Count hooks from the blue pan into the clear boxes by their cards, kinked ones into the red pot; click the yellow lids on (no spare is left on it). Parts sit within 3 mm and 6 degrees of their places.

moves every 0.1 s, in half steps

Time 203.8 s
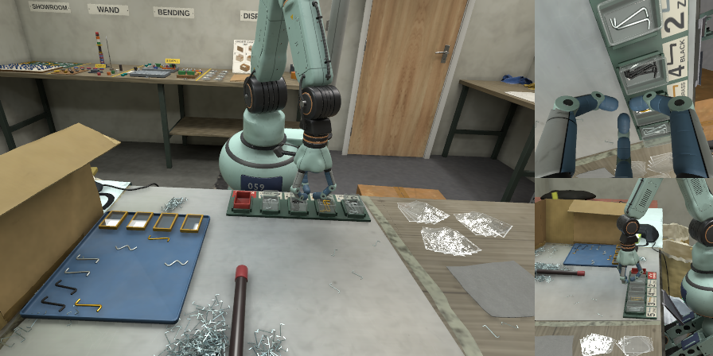C527 R529606431501600501578499563018t500483633i515509633m485508633e508472476

R378502459499544503500
R380502458499544503500
R381502457499542503500
R380502458499544503500
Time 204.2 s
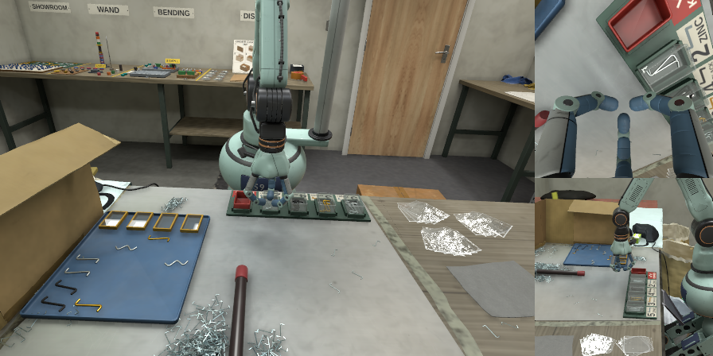C527 R502606422501600500594499535018t500483633i515509633m485508633e500473473

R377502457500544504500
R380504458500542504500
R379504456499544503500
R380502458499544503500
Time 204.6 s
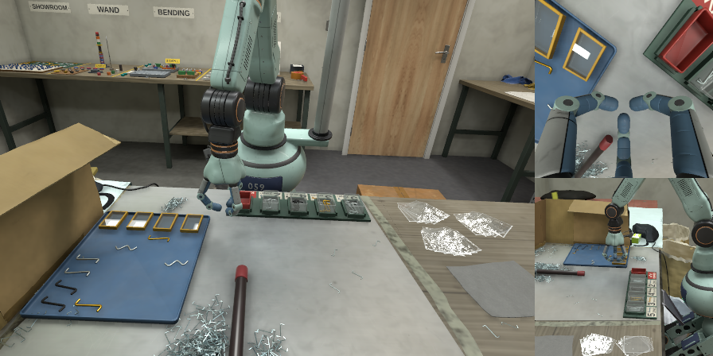C527 R476607412500600500600500502018t500483633i515509633m485508633e492477466

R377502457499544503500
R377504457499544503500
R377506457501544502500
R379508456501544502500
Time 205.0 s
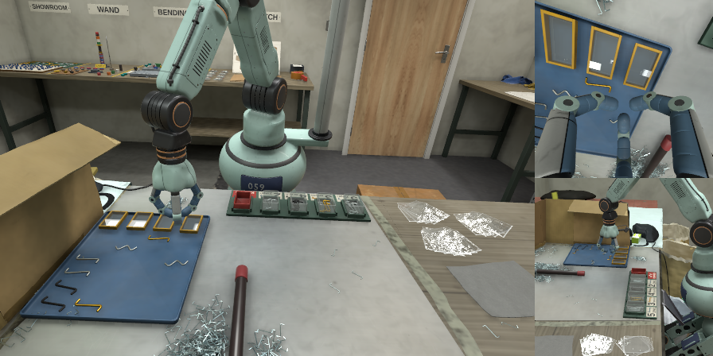C527 R449607403500600500595500470018t500483633i515509633m485508633e480485458

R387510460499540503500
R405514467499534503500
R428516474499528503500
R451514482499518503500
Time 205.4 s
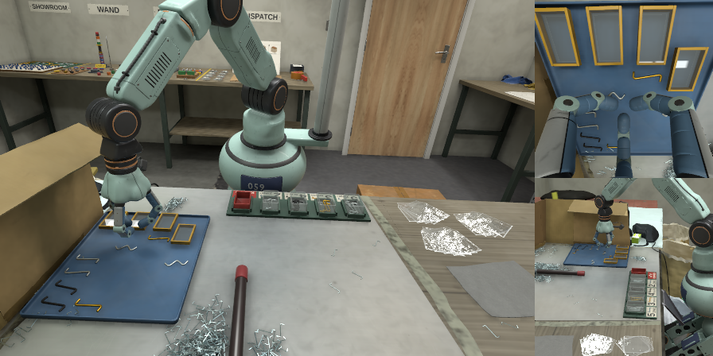C527 R428610396499600500584501445018t500483633i515509633m485508633e469495452

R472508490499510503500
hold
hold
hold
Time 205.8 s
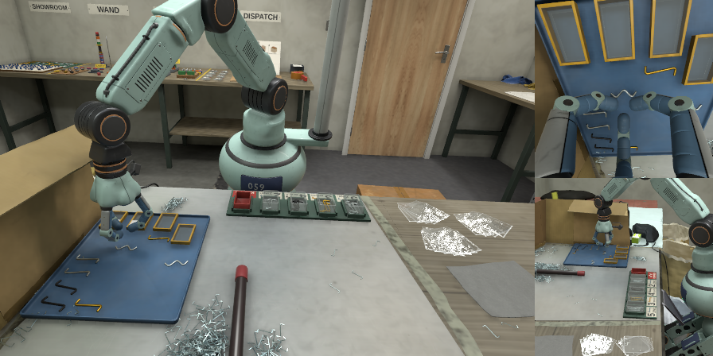C527 R424611394498600500581501442018t500483633i515509633m485508633e467497451

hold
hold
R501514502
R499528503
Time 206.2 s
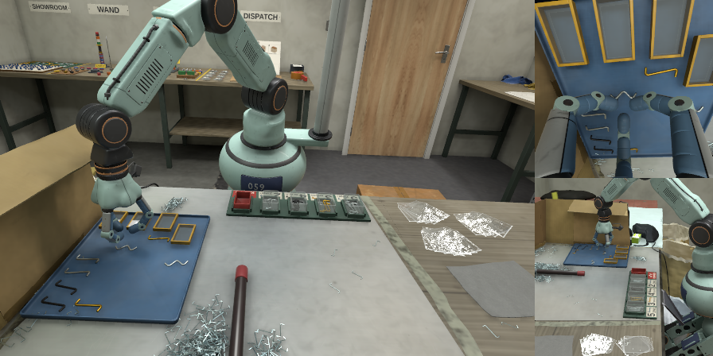C527 R425613395498600500581501442018t500483633i515509633m485508633e467497450

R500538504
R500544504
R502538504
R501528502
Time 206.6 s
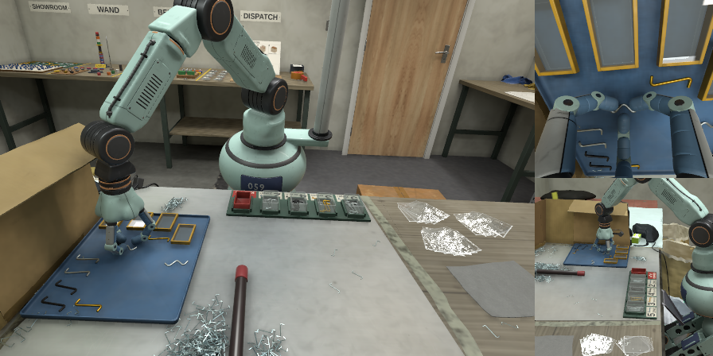C527 R425621395498600500581502442018t500483633i515509633m485508633e465501448

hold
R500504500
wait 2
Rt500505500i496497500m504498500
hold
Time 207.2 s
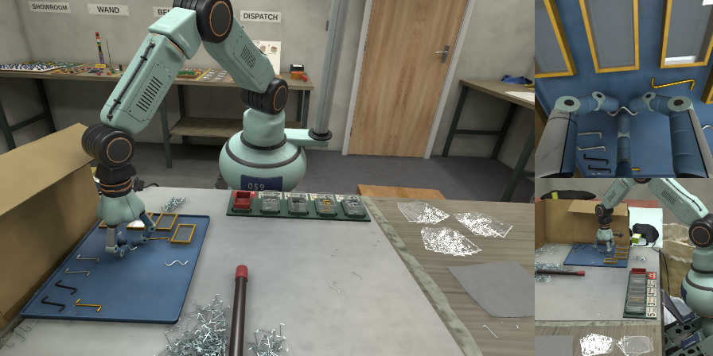C527 R425622395498600500581501442013t500485633i513507632m487507632e465502447

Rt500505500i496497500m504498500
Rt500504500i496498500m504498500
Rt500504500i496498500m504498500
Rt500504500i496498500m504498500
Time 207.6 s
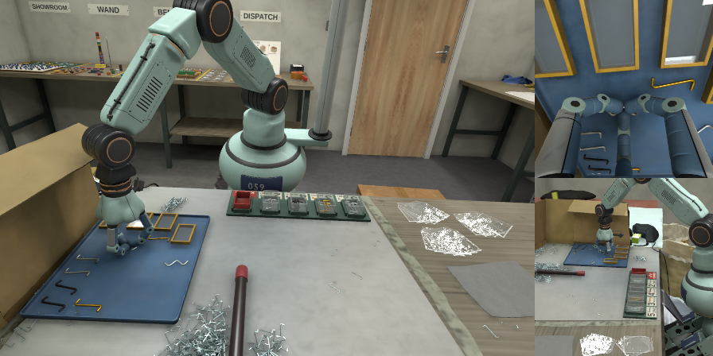C527 R425622395498600500581501442003t500490633i508505632m491505633e465502447

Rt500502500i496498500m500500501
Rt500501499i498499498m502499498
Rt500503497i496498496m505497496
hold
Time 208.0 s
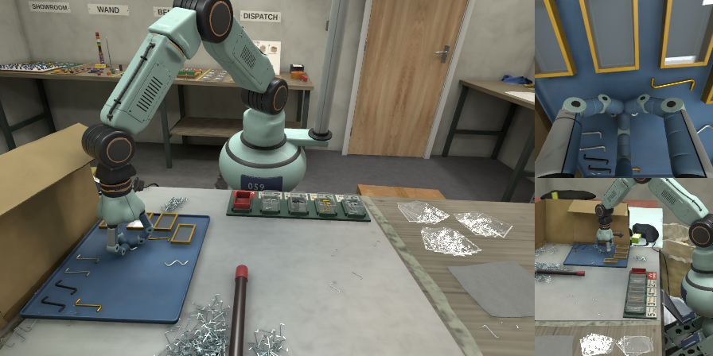C527 R425622395498600500581501442002t500491632i508504632m491505633e465502448

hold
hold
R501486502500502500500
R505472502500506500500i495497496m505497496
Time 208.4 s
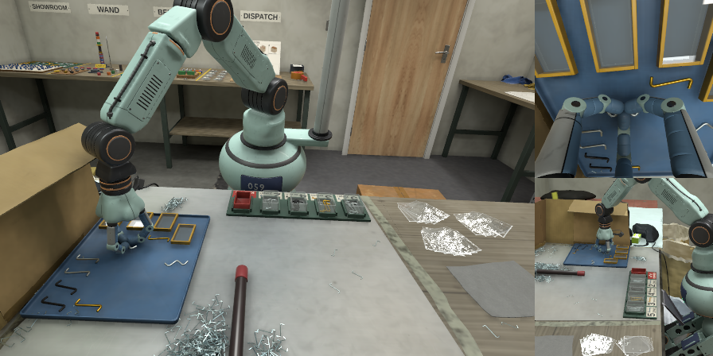C527 R425621395498600500581501441002t500491632i508505632m491505632e465501448

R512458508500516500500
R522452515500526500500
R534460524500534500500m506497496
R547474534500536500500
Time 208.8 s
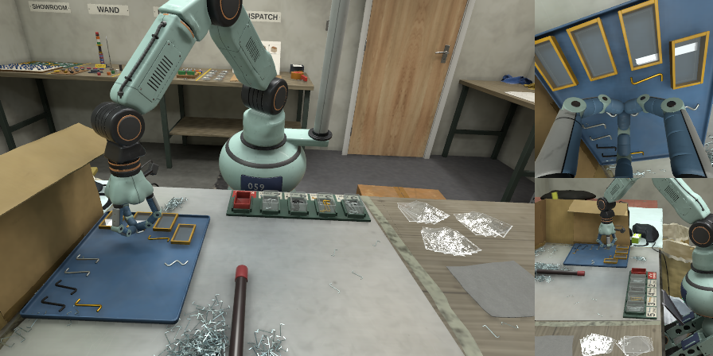C527 R429612399498600500569501428002t500491632i508504632m492505632e470494453

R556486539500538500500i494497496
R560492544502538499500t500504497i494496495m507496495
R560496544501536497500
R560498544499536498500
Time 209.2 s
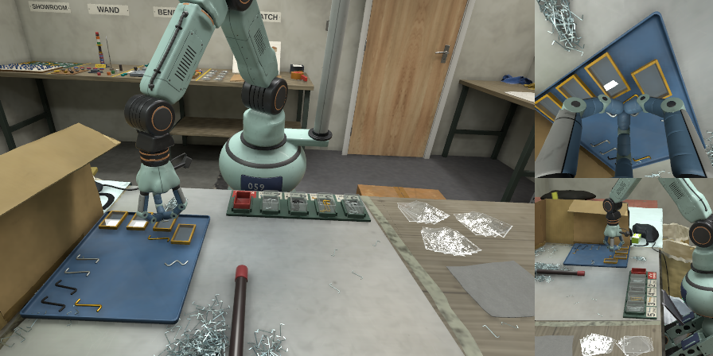C527 R444610409499600500543501410002t500491632i508504632m492505632e477486459

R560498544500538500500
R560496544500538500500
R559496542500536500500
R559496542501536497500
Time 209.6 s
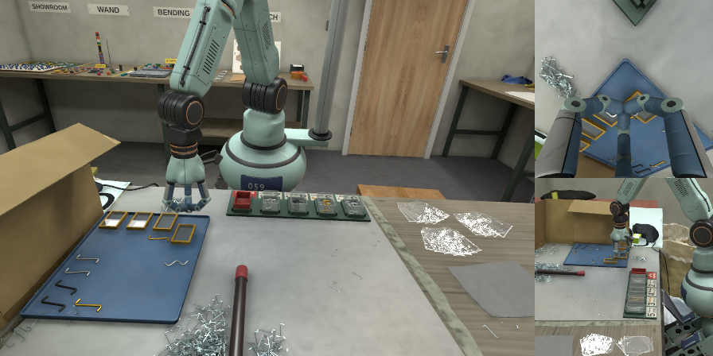C527 R457610419498600500516500401002t500491632i508504632m492505632e484479465

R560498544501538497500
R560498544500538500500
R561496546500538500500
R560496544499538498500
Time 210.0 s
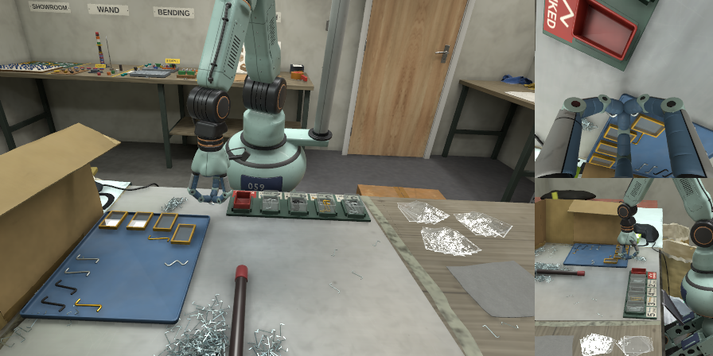C527 R470609429499600500487500401002t500491632i508504632m492505632e490474472

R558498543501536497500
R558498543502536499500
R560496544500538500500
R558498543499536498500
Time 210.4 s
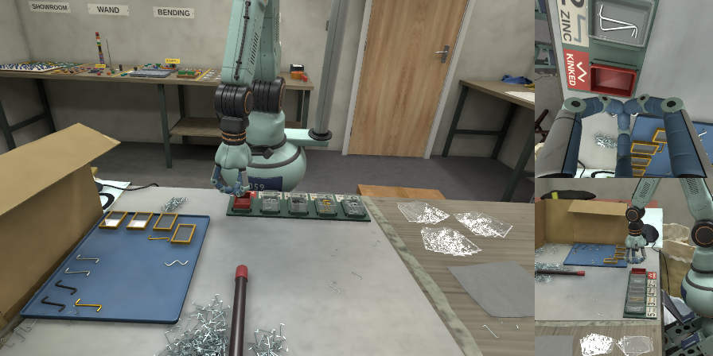C527 R483608439499600500460499408002t500491632i508504632m492505632e496471479

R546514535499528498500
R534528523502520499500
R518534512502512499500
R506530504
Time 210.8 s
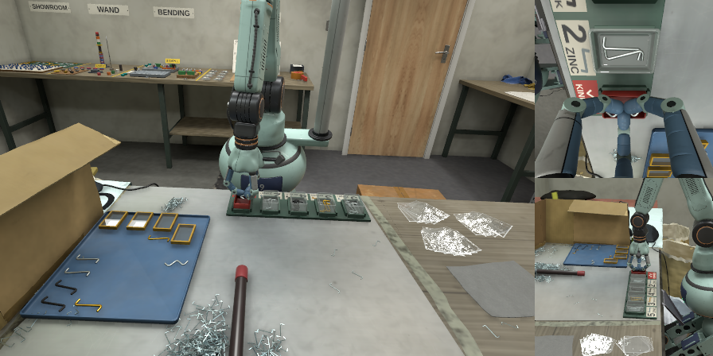C527 R489614443500600500448500415002t500491632i508504632m492505632e497471478

R500518500
hold
R500500500t500503498i495497496m506497496
Rt500502499i496498497m504498497
hold
Ri495497496m506497496
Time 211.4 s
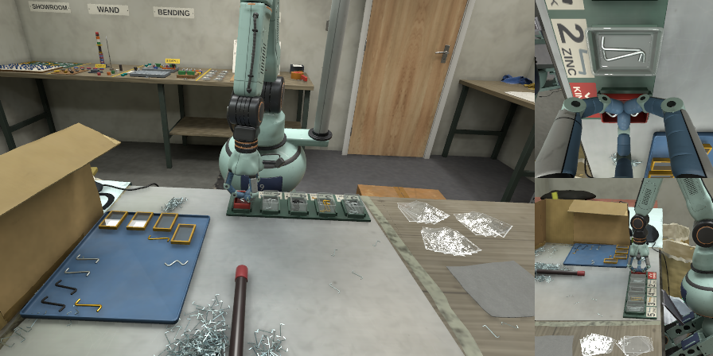C527 R489615443500600500448500415002t500491632i508504632m492505632e496472475

hold
Rt500504498i493496495m507496495
Rt500503498i495497496m505497496
Rt500501500i498499499m502499499
Rt500499500i501501500m499501500
Rt500496500i503502500m497502500
Rt500494500i505503500m495503500
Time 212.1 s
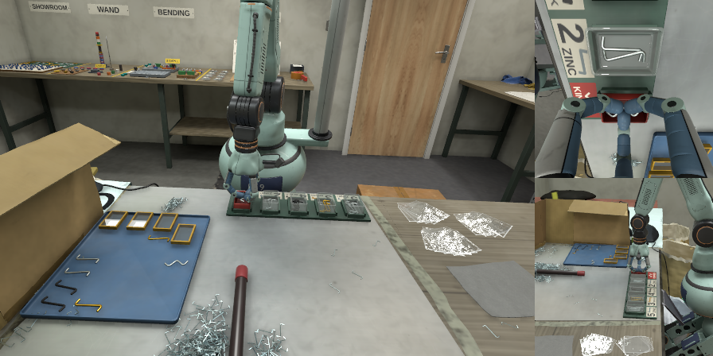C527 R489615443500600500448500415004t500490632i508505632m491506632e496472475

Rt500493500i507504500m494503500
Rm496502500
Rt500495501i504502501m497502501
Rt500495502i503501502
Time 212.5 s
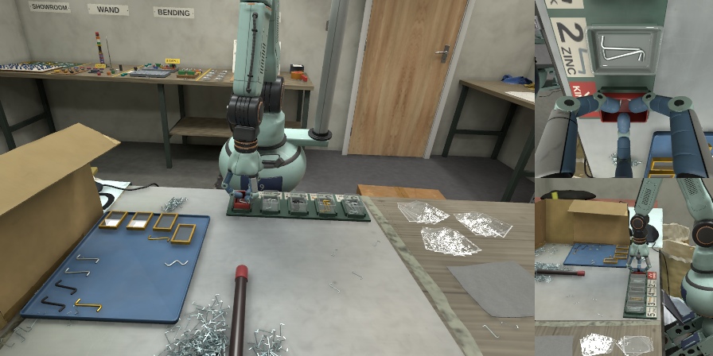C527 R489615443500600500448500414015t500485631i513509632m487508631e496472475

Ri503501502m497502502
hold
R503502501t500495503i503500501
R503498501
R503482501m497502502
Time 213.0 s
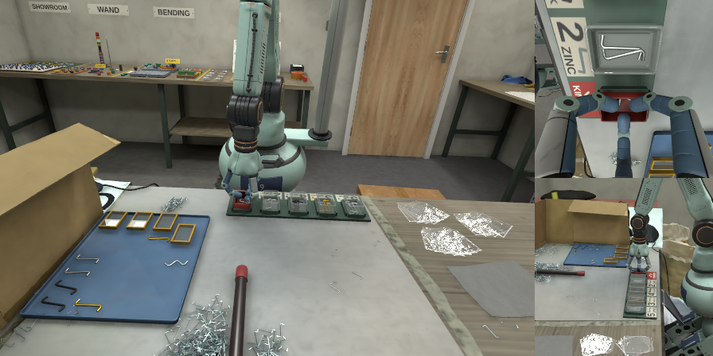C527 R489615443500600500448500414018t500483632i514509632m486508632e496472475

R501462497500498500500
R489456481500482500500t500501500i500500501m501500500
R477462462500464500500t500503499i499500500
R467478443500450500500
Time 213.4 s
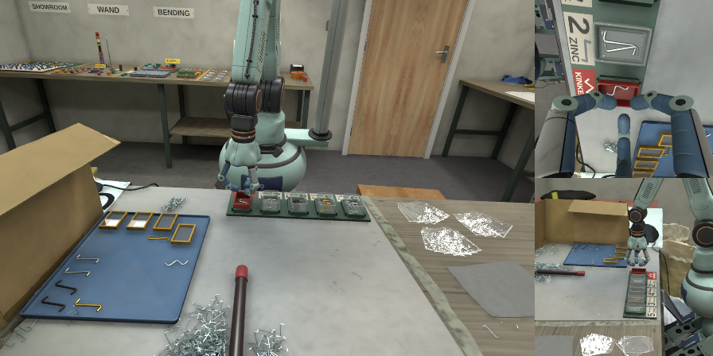C527 R487607439500600500460500408021t500481634i516509633m484509633e497469482

R462494432500440500500t500502499i499500499m501499499
R460502428500434500500
R460504428500434500500
R458504429500434500500
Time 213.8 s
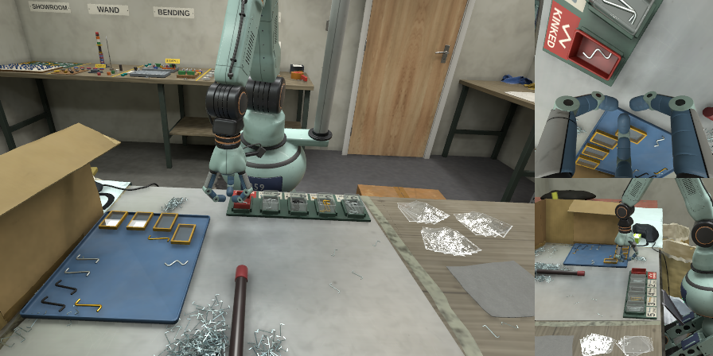C527 R479606424500600500506500400018t500483633i515509632m485509632e494474473

R458504429500434500500
R459504430498434501500
R461504430498436501500
R460504428500436500500
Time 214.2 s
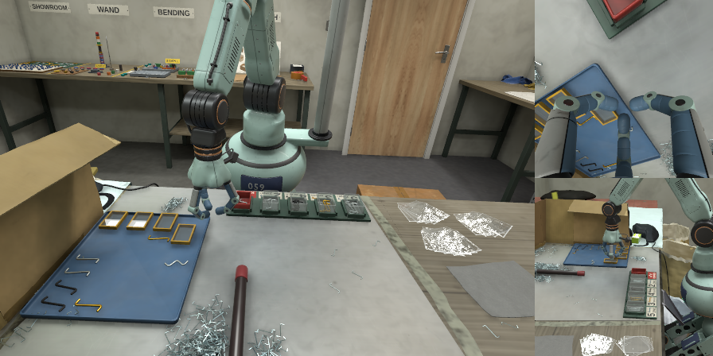C527 R470607408500600500553500415018t500483633i515509632m485509632e489480463

R459504430500436500500
R460508432497436499500
R463510433497436499500
R465514439500442500500
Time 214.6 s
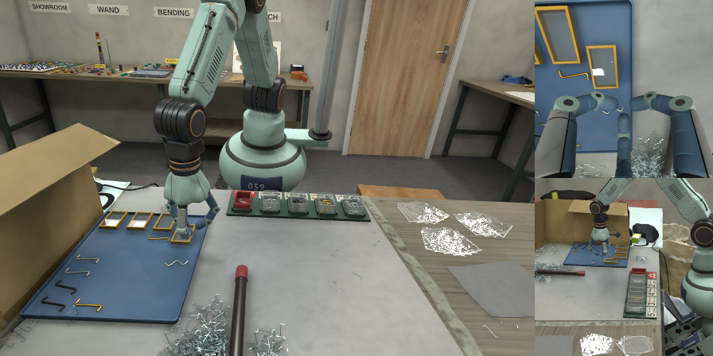C527 R461609393501600500587500450018t500483633i515509632m485509632e484488453

R471516447498450501500
R480512463498464501500
R488508477498478501500
R493504490498490501500
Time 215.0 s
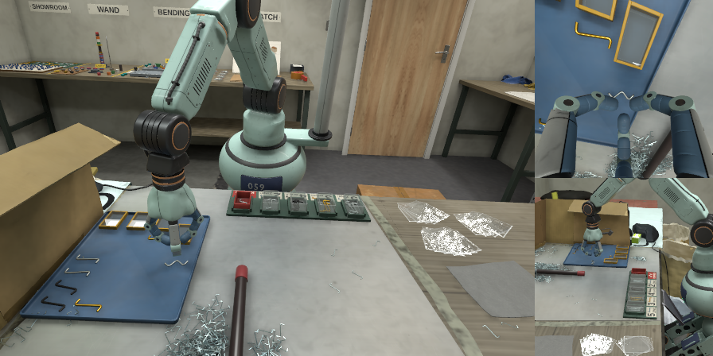C527 R456611384500600500597500477018t500483633i515509632m485509632e481495447

hold
R500500500500500500500
hold
hold
hold
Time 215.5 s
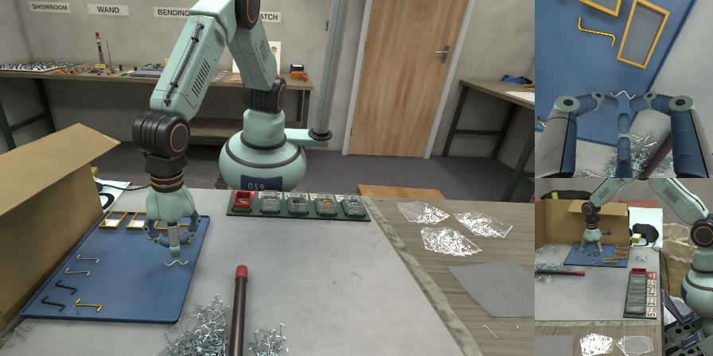C527 R456611383500600500598500478018t500483633i515509632m485509632e481495447

R501512502500504500500
R499526503500508500500
R499536503500512500500
R499542503500514500500
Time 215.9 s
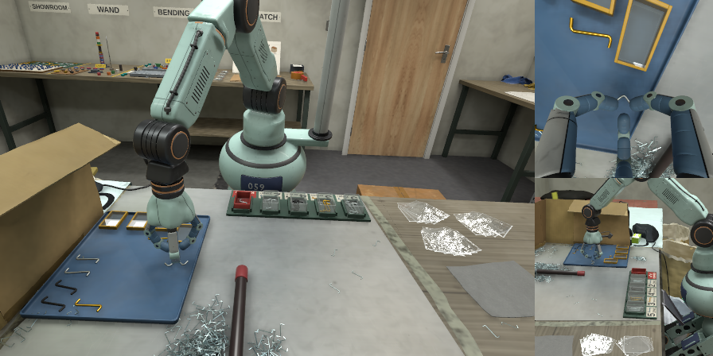C527 R456616384500600500596500473018t500483633i515509632m485509632e480497445

R499538503
R500524500500504500500
R500512500
hold
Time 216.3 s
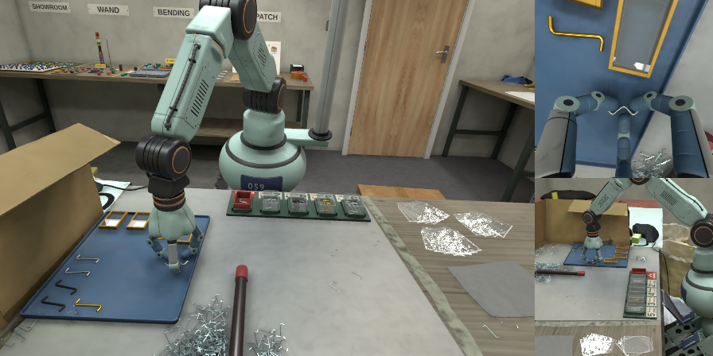C527 R456622384500600500595500469018t500483633i515509632m485509632e479500443

hold
Rt500505500i496498500m504498500
hold
Ri496498500m504498500
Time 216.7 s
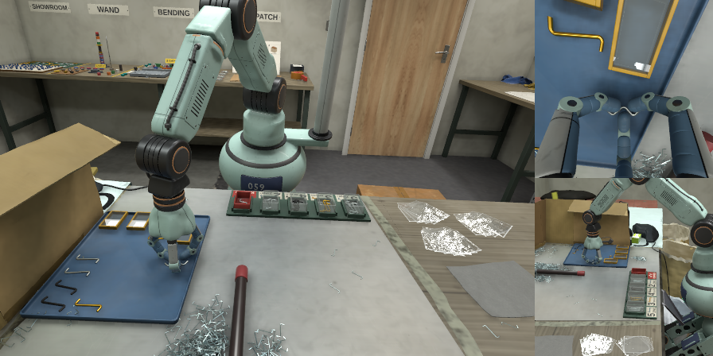C527 R456622384500600500595500469011t500487633i512507633m488507632e479500443

Rt500504500i496497500m504497500
Rt500504500i496497500m504497500
Rt500504500i496497500m504497500
Rt500505500i496498500m504498500
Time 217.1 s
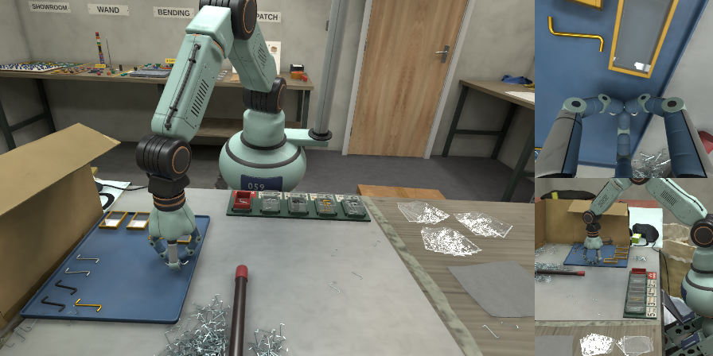C527 R456622384500600500595500469003t500491633i509505633m492505633e479500443

Rt500499500i500500499m505497500
Rt500502498i497498497m503498497
Rt500504496i495497495m505497495
Ri493497495
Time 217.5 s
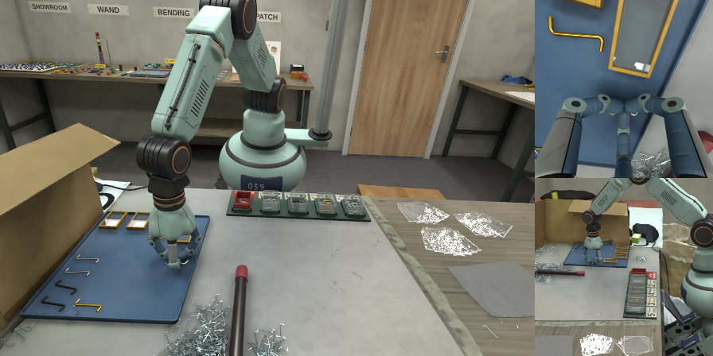C527 R456622384500600500595500469002t500491633i509505633m492504633e479500443

Ri494497496
hold
hold
R501486502500502500500i494496496m506497496
R502472504500508500500
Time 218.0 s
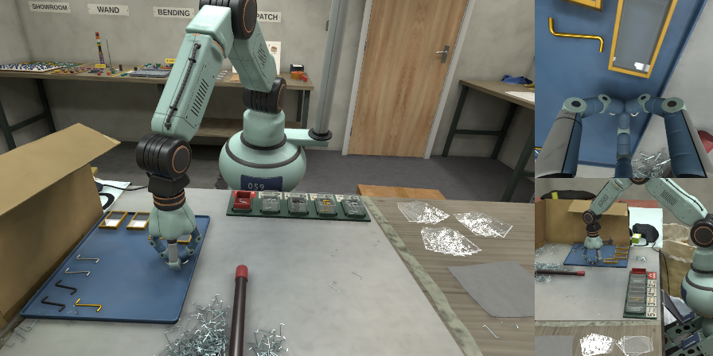C527 R456621384500600500595500468002t500491633i509505633m492504633e480499444

R507458512500522500500
R514454522500536500500m506497495
R525462544501548502500t500505497
R536472563501558502500i493496495m507497495
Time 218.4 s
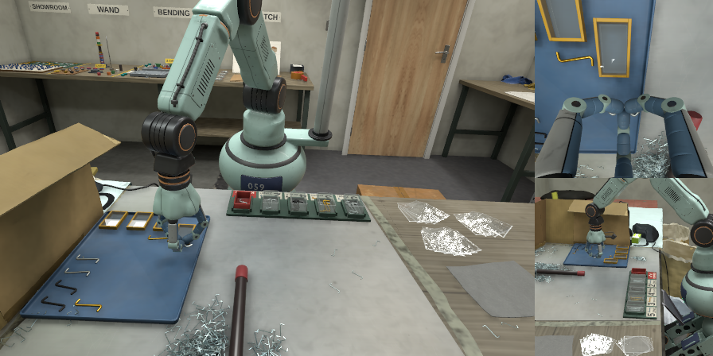C527 R459612390500600500583500445002t500491633i508505633m492504633e483491450

R542484573500562500500t500506496m507496494
R546492581500564500500i493495494
R546496582502562499500
R547496580502562499500
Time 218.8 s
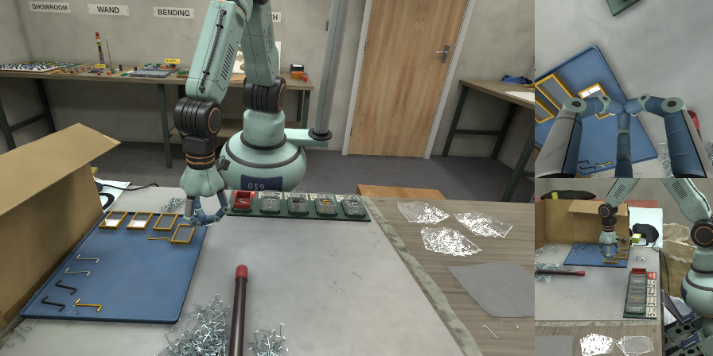C527 R467610405499600499554500416002t500491633i508505633m492504633e488481461

R548496582502564499500
R547494580500562500500
R548494582500564500500
R546496582502564499500
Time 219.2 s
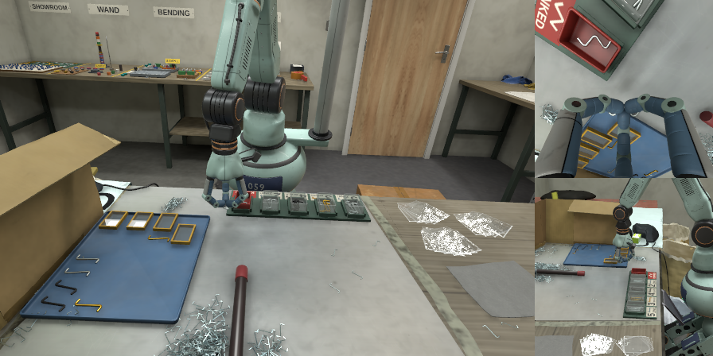C527 R479609425499600499503499400002t500491633i508505633m492504633e494474472

R545496579502562499500
R542498571502556499500
R533514556502542499500
R520530535500528500500
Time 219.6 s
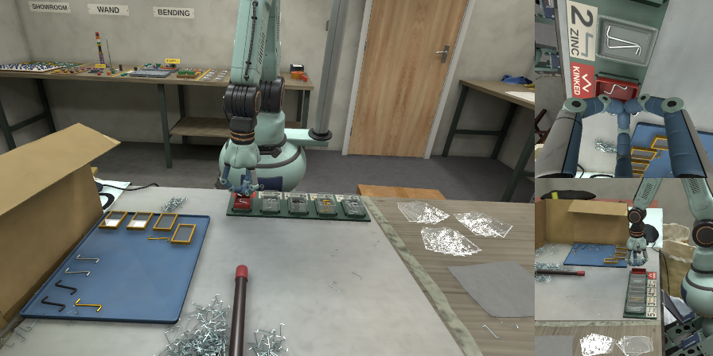C527 R488609440500600500463500407002t500491633i508505633m492504633e497470480

R509534516
R504528505
R500516500
hold
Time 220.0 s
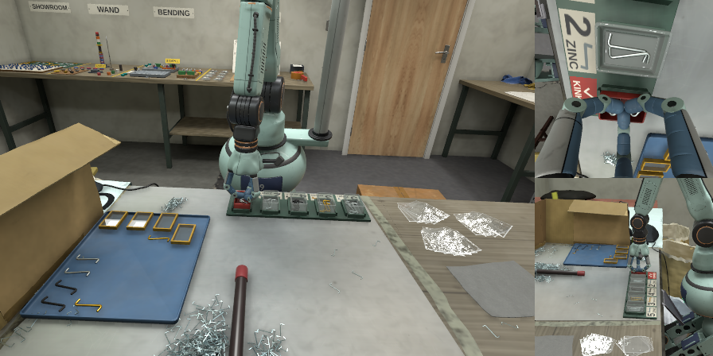C527 R489615443500600500458500409002t500491633i508505633m492504633e496472475

R500500500
hold
R500500500500502500500
hold
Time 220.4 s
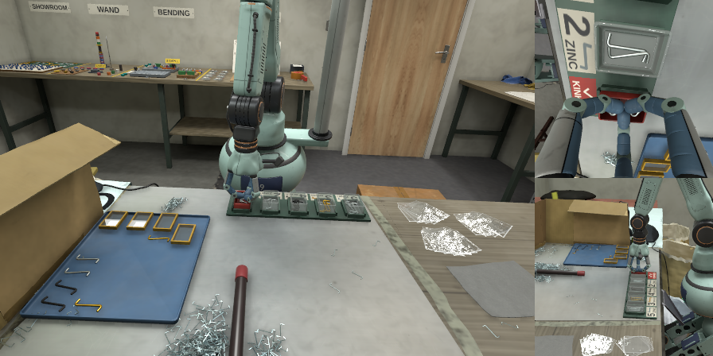C527 R489615443500600500458500409002t500491633i508505633m492504633e496472475

hold
Rt500504497i495496496m506497496
Rt500501499i498499499m502499499
Rt500499500i501501500m499501500
Rt500497500i503502500m497502500
Rt500495500i505503500m495503500
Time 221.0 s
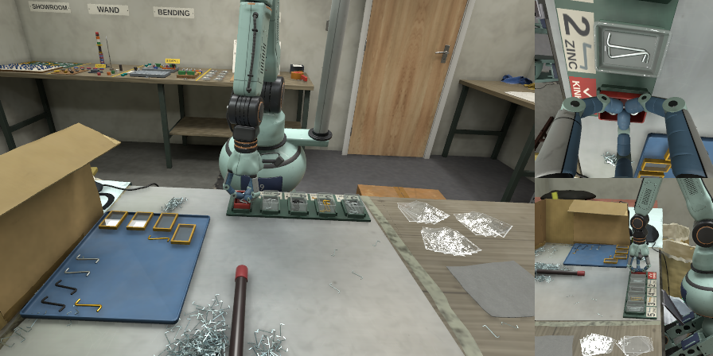C527 R489615443500600500457500410006t500489633i510506632m491505633e496472475

Rt500493500i506503500m493504500
Ri505503500m495503500
Ri505502501
hold
Ri505501502
